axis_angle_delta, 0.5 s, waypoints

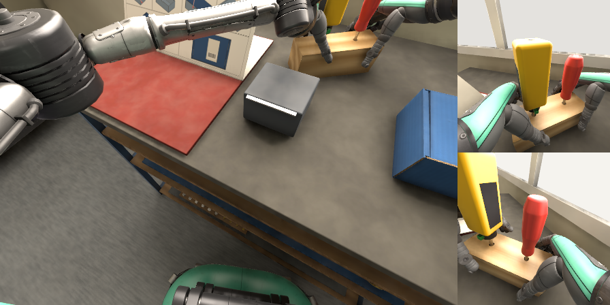R 727 -223 810, -7 43 -90, 96 27 5, 94, tips 16 -10 124, 21 100 125, 4 100 125, -13 100 122, -28 100 105. L 701 -129 836, 20 -58 -79, -98 -19 -11, 91, tips 15 6 125, 21 -100 126, 4 -100 126, -13 -100 122, -27 -97 106. Base. Head 8 41. Camera 214 12 1120, 50 10 -86, 13 -99 -4

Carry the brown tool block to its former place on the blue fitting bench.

right position: 0.2 0.0 -0.2; rotation: 0.30 0.87 -0.40 1.2; gripper: 9.2; thumb: 0.0 0.3 0.0; index: 0.1 0.1 0.0; middle: 0.0 0.0 0.0; ring: 0.0 0.0 0.0; little: 0.0 0.0 0.0
left position: 0.2 0.2 -0.8; rotation: -0.78 0.60 0.18 2.9; gripper: 9.3; thumb: 0.0 0.1 0.0; index: 0.0 0.0 0.0; middle: 0.0 0.0 0.0; ring: 0.0 0.1 0.0; little: -0.1 -0.3 -0.2
base: 0.0 0.0 0.0
head: -0.1 -0.1
